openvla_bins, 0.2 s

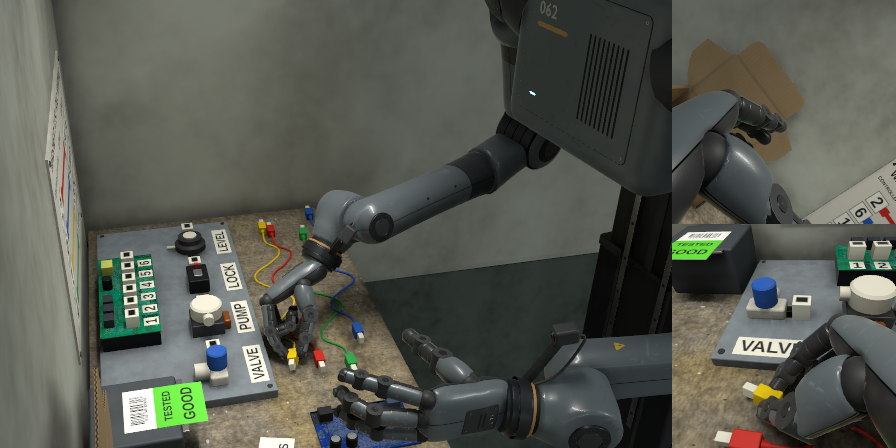R -65 186 1252, 13 98 -14, -99 12 -5, 0, tips 25 35 124, 25 59 124, 6 44 67, -13 40 59. L 50 149 906, -78 -38 50, 62 -33 71, 96, tips 17 13 122, 29 -106 123, 6 -107 125, -18 -107 121. Base. Camera 788, 2 -87 -49

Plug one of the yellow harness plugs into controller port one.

128 128 128 128 128 128 1 129 127 128 128 128 128 128 128 128 128 128 128 128 128 128 128 128 128 255 128 128 128 128 128 128 128 128 128 128 128 128 128 128 128
